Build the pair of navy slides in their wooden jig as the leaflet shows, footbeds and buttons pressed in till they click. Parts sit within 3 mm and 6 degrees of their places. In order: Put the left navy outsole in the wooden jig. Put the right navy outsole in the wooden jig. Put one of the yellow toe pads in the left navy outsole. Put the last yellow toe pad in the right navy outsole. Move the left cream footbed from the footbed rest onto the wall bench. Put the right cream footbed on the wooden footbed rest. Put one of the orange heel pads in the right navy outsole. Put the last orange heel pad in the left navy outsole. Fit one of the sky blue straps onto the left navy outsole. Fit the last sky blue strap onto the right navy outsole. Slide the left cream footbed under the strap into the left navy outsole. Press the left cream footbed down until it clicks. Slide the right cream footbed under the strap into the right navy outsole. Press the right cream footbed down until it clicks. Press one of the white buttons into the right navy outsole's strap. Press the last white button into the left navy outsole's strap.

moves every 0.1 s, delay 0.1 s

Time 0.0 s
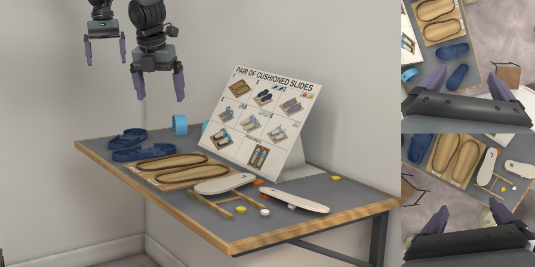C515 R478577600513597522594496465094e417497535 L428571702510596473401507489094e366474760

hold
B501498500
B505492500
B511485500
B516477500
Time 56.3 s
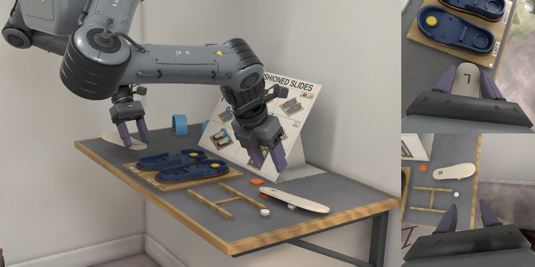C515 R541604553534587536573499432052e460537480 L453631681534586461425499434057e360547714

L496508502
L499505500
hold
L500501500
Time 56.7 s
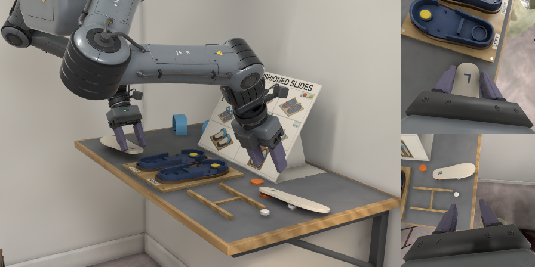C515 R541604553534587536573499432052e460537480 L451634682533585459423500437057e359546714

hold
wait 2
L499505501500501500500
L498510502500501499500
L498510501
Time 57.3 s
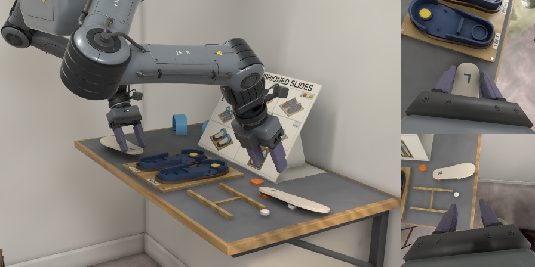C515 R541604553534587536573499432052e460537480 L451635682533585459422500437057e360546713

L498509500
L500508500
L501507500
L500504500500501500500
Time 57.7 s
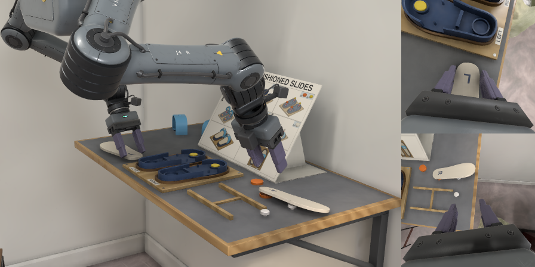C515 R541604553534587536573499432052e460537480 L450639682534584459422500437057e360548712

hold
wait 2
L500500500500500500510
L500500500500500500509
hold
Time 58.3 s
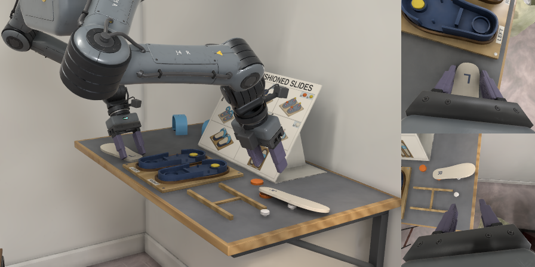C515 R541604553534587536573499432052e460537480 L450640682533584458422500438057e360549712

hold
hold
hold
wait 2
L502488499
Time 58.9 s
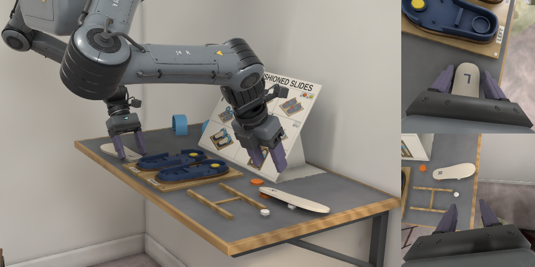C515 R541604553534587536573499432052e460537480 L450640682533584458422500438066e360549712

L505476497
L514470490499499500500
L525471481497499501510
L534478473497499501500
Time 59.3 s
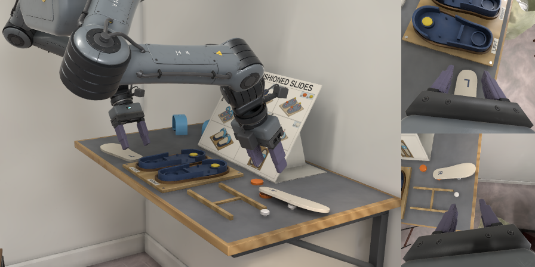C515 R541604554534587536573499432052e460537480 L455630679534584458422500437066e361547714

L539485470497499501500e532531489
L541490468497499501500e538534486
L542493467497499501500e542531485
L543495467497498501500e544528484
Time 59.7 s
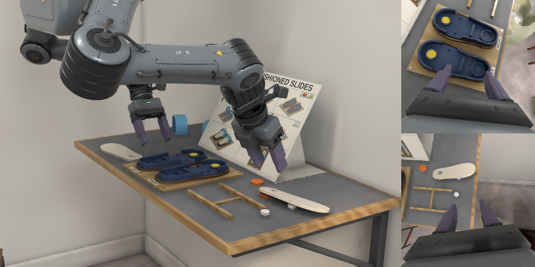C515 R541604553534587536573499432052e460537480 L472624666533583454423495436076e374559710

L544496467497498501500e546524483
L544497467496499501500e547520482
L543497467496499501500e547516481
L543497467497498501500e546513480
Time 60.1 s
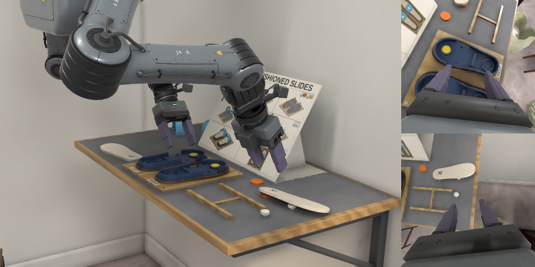C515 R541603553534587536573499432052e460537480 L491622651533581451425491435076e394569703

L543496467497498501500e545510479
L543496466497499501500e545506478
L543496467497499501500e544502478
L543496467497498501500e543499477
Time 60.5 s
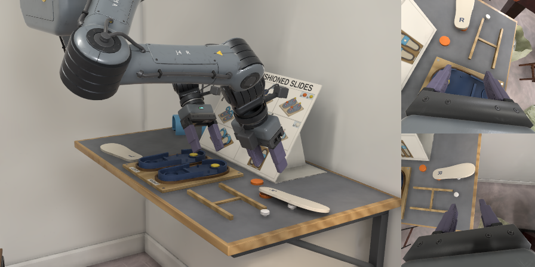C515 R541603553534587536573499432052e460537480 L511621636532579447426486434076e415574693

L543497467497498501500e542497476
L543497467497498501500e542494476
L542497468497498501500e541490476
L540499469497499501500e539487475
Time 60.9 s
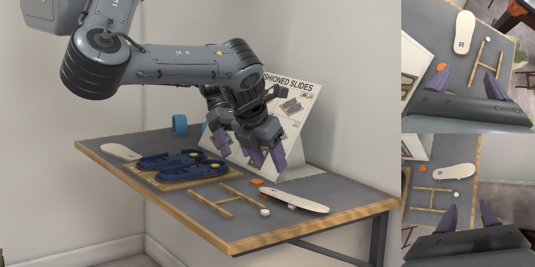C515 R541604553534587536573499432052e460537480 L530619621532577445429481433076e434572683

L539501470497499501500e537485475
L537506472497498501500
L533510475
L522512484499499500500
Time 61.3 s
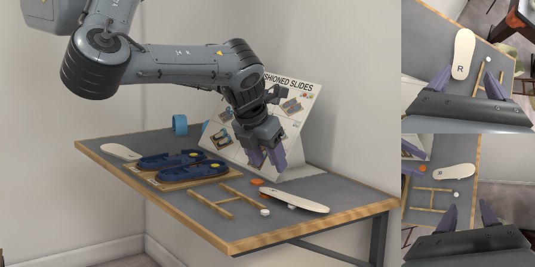C515 R541603553534587536573499432052e460537480 L547621608531575442430476433076e452565672

L511513492e514489495
L503510498
L501505501
hold
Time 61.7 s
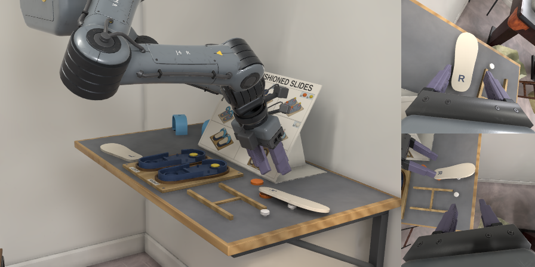C515 R541604553534587536573499432052e460537480 L551625604532574441430476432076e459560668

L500501500
Le502498503
hold
hold
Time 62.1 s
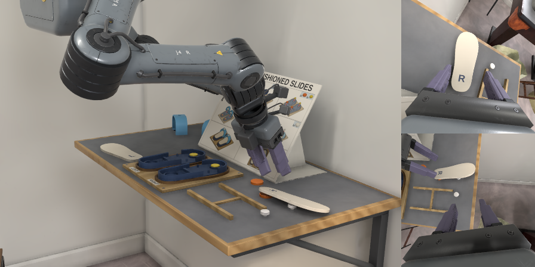C515 R541603553534587536573499432052e460537480 L551626604532574441430476432076e460560668

hold
L500509500
L500517499499500500500
L500519499e507494497
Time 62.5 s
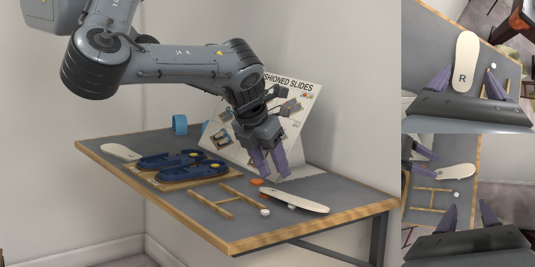C515 R541604553534587536573499432052e460537480 L551629604532574441430476432076e460559668

L501518500500500499500e509492498
L501516500e508493496
L500513500
L500508500
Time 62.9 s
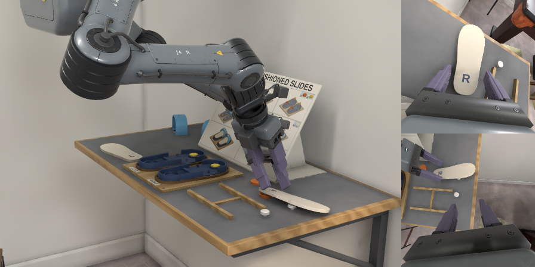C515 R541603553534587536573499432052e460537480 L552636604532574441430476433076e463556666

hold
hold
L500500500500500500470
hold
hold
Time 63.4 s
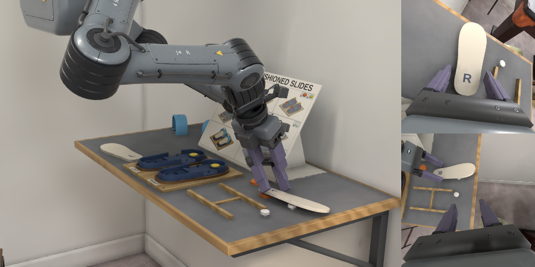C515 R541604553534587536573499432052e460537480 L552638604532574441430476432076e464556665

hold
hold
hold
hold
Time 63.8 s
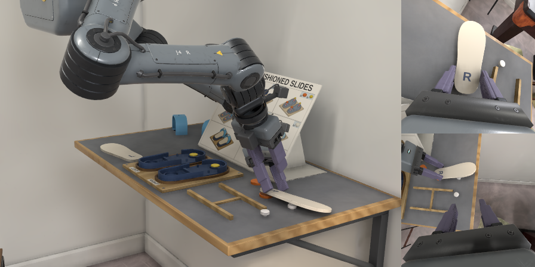C515 R541604553534587536573499432052e460537480 L552638604532574441430476432057e464556665

hold
L498488500
L495476499501498501500
L486477497503494501500
L478481494505490501500
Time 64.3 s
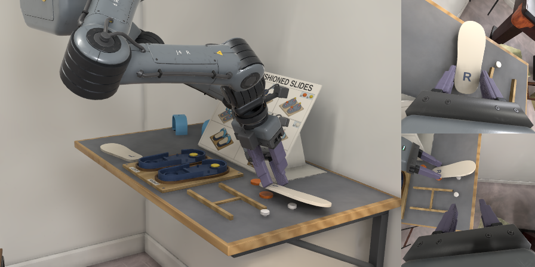C515 R541603553534587536573499432052e460537480 L551632604532575442431476431057e461558669

L470486492506487501500
L466490492506485500500
L464495491506483499500
L463498490506483499500
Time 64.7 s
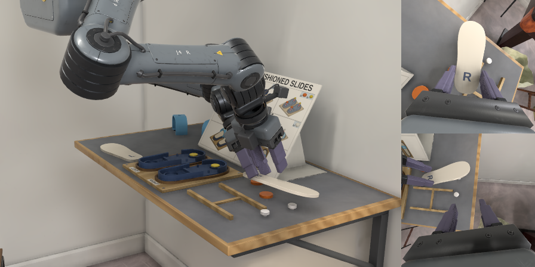C515 R541603553534587536573499432052e460537480 L539626601542580456446482418057e446569675

L463499490506483498500
L464499491505483497500
L464500491505483497500
L464501491504482496500
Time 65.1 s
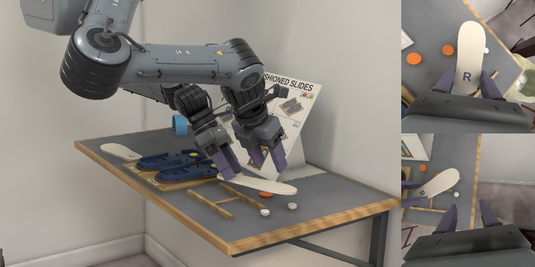C515 R541604553534587536573499432052e460537480 L522625597553581475470491405057e434574678

L464503491504483494500
L465506492504484494500
L471509495503487495500
L481510496502491497500
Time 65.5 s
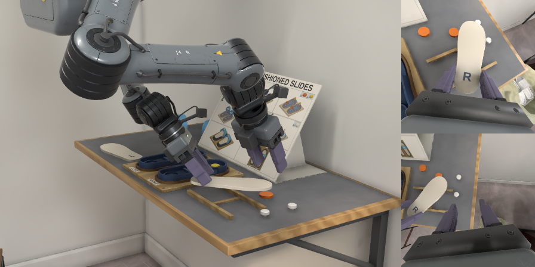C515 R541604553534587536573499432052e460537480 L506626593563578495495498400057e445568680

L491509498501495498500
L497506499e500502493
L499503499
hold
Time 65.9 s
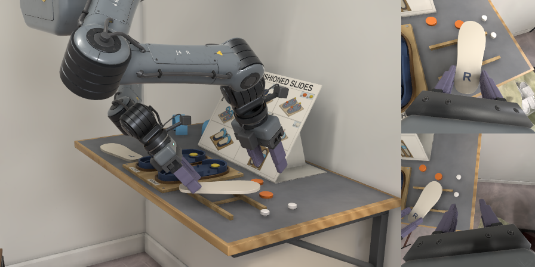C515 R541603553534587536573499432052e460537480 L500630592566575502503500400057e451565675

hold
L501500500
hold
hold
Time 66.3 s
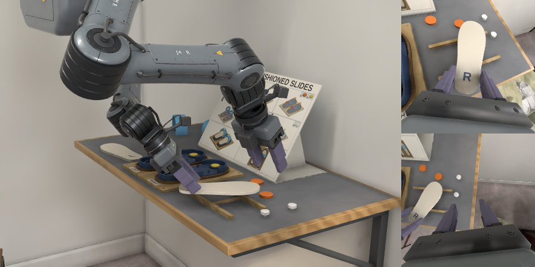C515 R541603553534587536573499432052e460537480 L500631592566575502503500400057e450566674

hold
L500505500
L500510500500501500500
L499511500
L500509500500501501500
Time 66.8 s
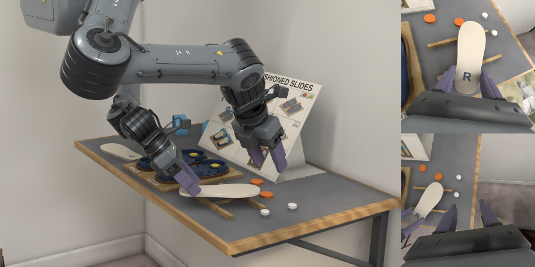C515 R541603553534587536573499432052e460537480 L500633592565576502503500400057e449566674

L500507500
L500506500
L500504500
hold
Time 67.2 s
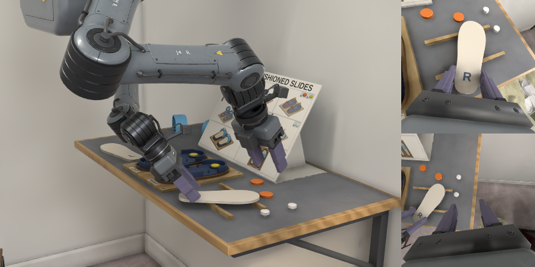C515 R541604553534587536573499432052e460537480 L500636592565576501502500400057e447568674

hold
hold
L500500500500500500510
L500500500500500500509
hold
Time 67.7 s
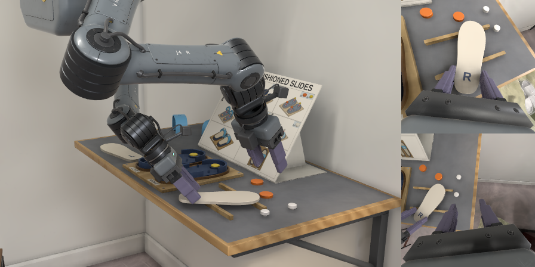C515 R541604553534587536573499432052e460537480 L500637592565576501502500400057e447568674

hold
hold
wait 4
L501489500
L504478501
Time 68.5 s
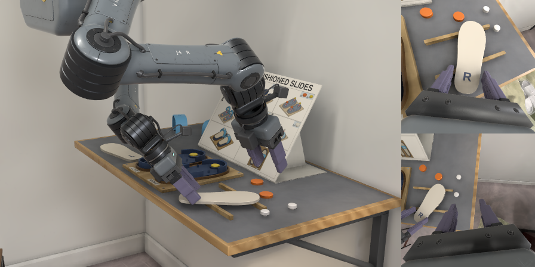C515 R541604553534587536573499432052e460537480 L500637592565576501502500400066e447568674

L515473504500500501500
L526474508500500502486
L535481511500499502500
L542488513500499502500
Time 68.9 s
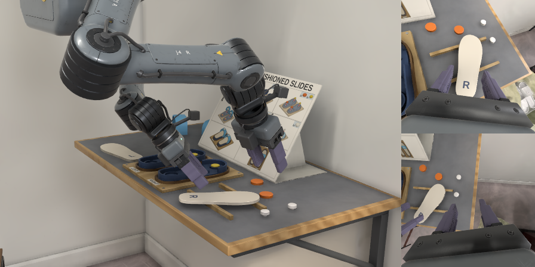C515 R541603553534587536573499432052e460537480 L506626594564577501502500400066e448567677

L546495514500500503500
L546499515500500503500e488510484
L545501515499500503500e495506481
L544502514499499503500e504501481
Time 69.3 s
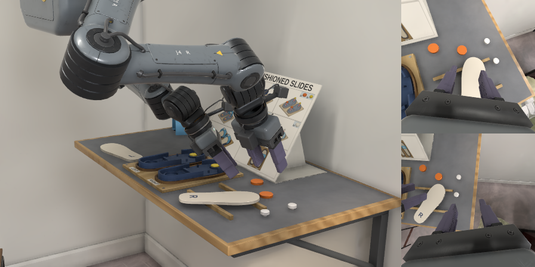C515 R541603553534587536573499432052e460537480 L526623600560580502503501400052e442571673

L543504513500499502500e511497480
L537508511500500502500
L524510507
L513509504
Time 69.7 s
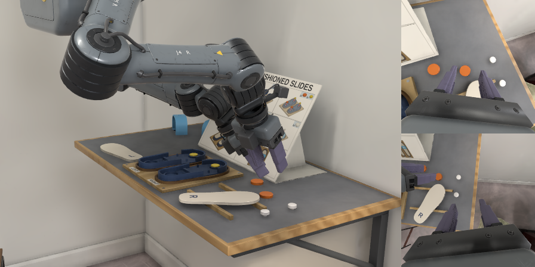C515 R541603553534587536573499432052e460537480 L544625606556583502503500400052e446570665

L505506502500500500500
L502503500
L501502499
hold
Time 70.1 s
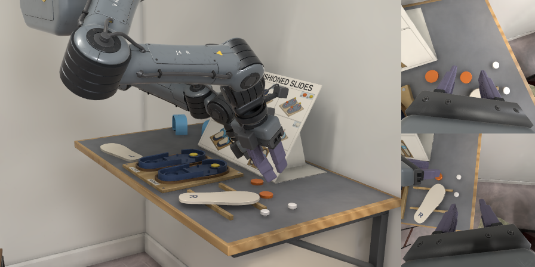C515 R541604553534587536573499432052e460537480 L548628607556583502503500400052e448569663

hold
hold
L500508501
L499516501
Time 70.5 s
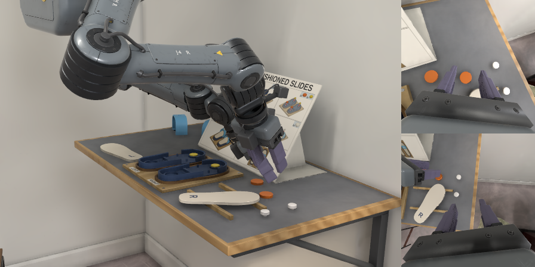C515 R541603553534587536573499432052e460537480 L548629607556583502503500400052e448569663

L499519500
L500519499
L500516500
L500512500
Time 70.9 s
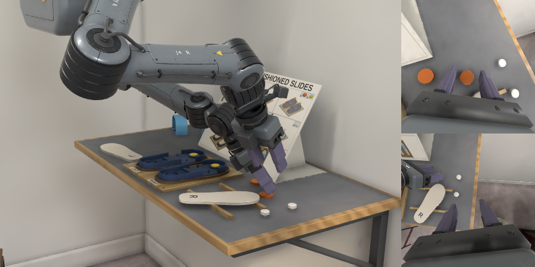C515 R541604553534587536573499432052e460537480 L548637607556583502503500400052e448569661

L500507500
hold
hold
L500500500500499500478
hold
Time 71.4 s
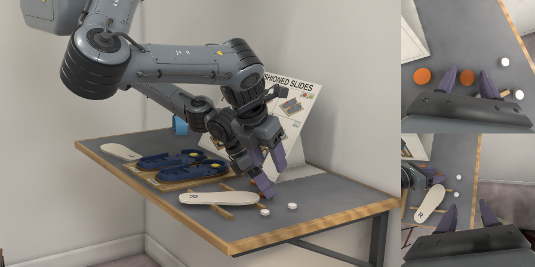C515 R541603553534587536573499432052e460537480 L548640607556583502503500400052e449568660

hold
hold
hold
hold
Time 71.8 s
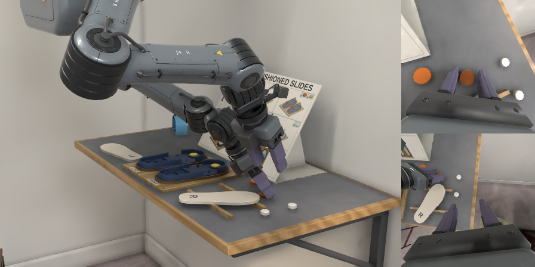C515 R541603553534587536573499432052e460537480 L548640607556583502504500400037e449568659

hold
hold
L498488501500501500500
L495476502500502501500
L485471506500504501500
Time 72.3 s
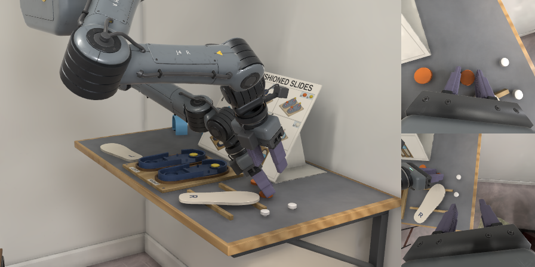C515 R541603553534587536573499432052e460537480 L547638607556583502504500400035e448569661

L472472510500507501500
L461479515500511501500
L454487518501513502500
L451494519500513502500
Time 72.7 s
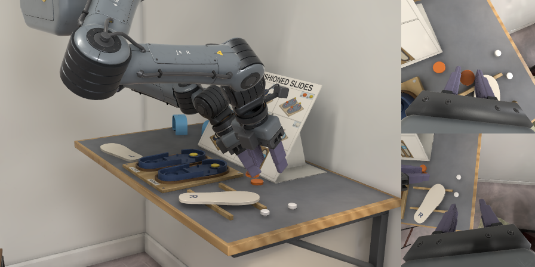C515 R541603553534587536573499432052e460537480 L536626611555584496493500400035e439573673

L450498518500514501500
L449499518500515500500e452503529
L449499519500514500500e451499528
L449501518499514500500e455494530
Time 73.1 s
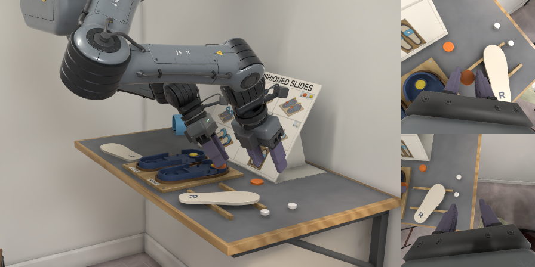C515 R541603553534587536573500432052e460537480 L515624619552584485472500404035e419575688

L452502517499514499500e460489532
L455505517499513499500
L459508515499511499500
L472510510500507499500
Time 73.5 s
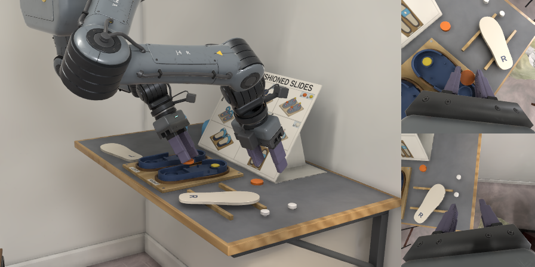C515 R541603553534587536573499432052e460537480 L493624627549583474453500412035e401571702

L484511505500504500500
L494509502
L498505501500501500500
L499503500
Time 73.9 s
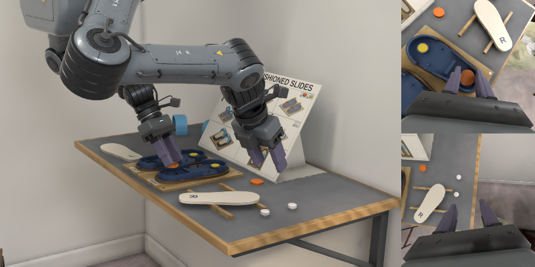C515 R541603553534587536573499432052e460537480 L485628630547583470446500416035e394567707

hold
hold
hold
hold
L501504500
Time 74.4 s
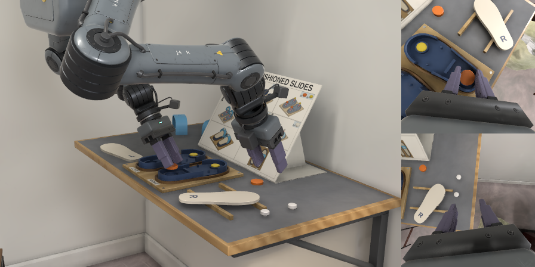C515 R541603553534587536573499432052e460537480 L484629630547583470446500416035e394567707

L501509500
L500509500
L500508500
L500507500
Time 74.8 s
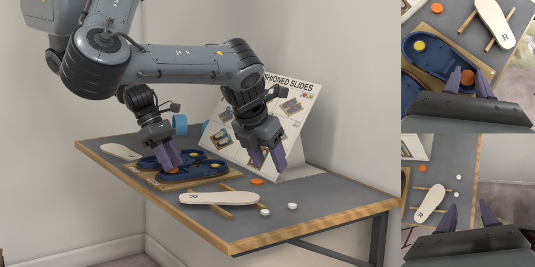C515 R541603553534587536573499432052e460537480 L484632630547583470446500416035e394567707

L500506500
L500504500
hold
hold
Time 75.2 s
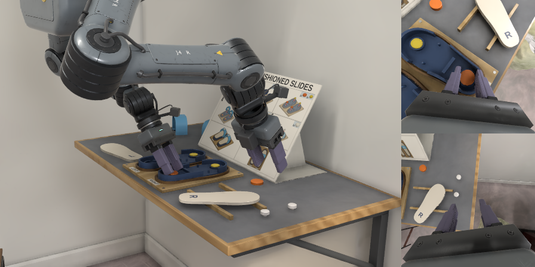C515 R541604553534587536573499432052e460537480 L484635630547583470446500416035e394568706

hold
L500500500500500500510
L500500500500500500505
hold
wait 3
